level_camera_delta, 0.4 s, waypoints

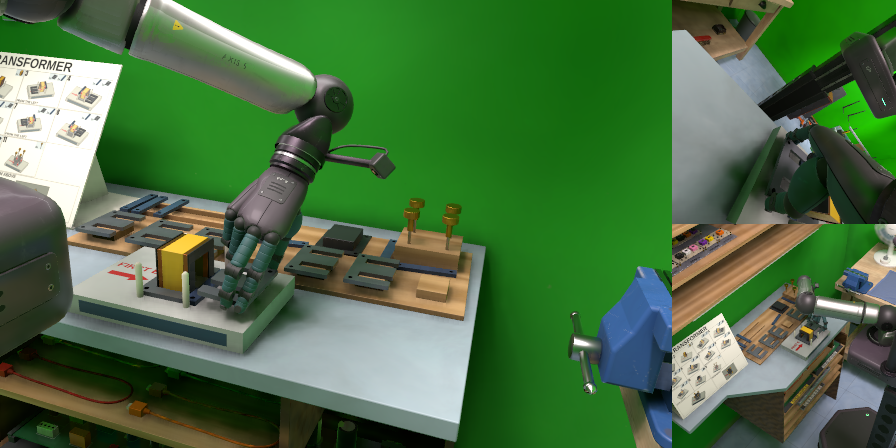R -76 307 619, -22 97 9, -31 2 -95, 91, tips 13 4 125, 21 112 122, 3 110 125, -10 40 66, -21 39 59. Base. Camera 361, 2 34 94, 100 -6 0

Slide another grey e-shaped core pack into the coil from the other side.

R498503503497501494485t501527498i501497501m500483502r500500500l500500500 B499499500
